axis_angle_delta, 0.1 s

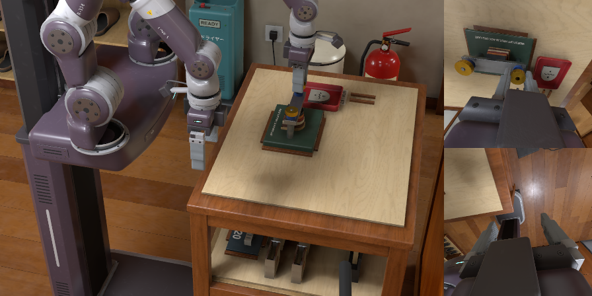R 299 -175 194, -1 0 -100, 0 -100 0, 94. L 439 251 125, 0 0 -100, 7 100 0, 31. Base. Camera 659 -1408 1162, -20 77 -60, 97 25 -1

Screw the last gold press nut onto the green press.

right position: 0.0 0.0 0.0
left position: 0.1 0.0 -0.3; gripper: 0.1
base: 0.0 0.0 0.0
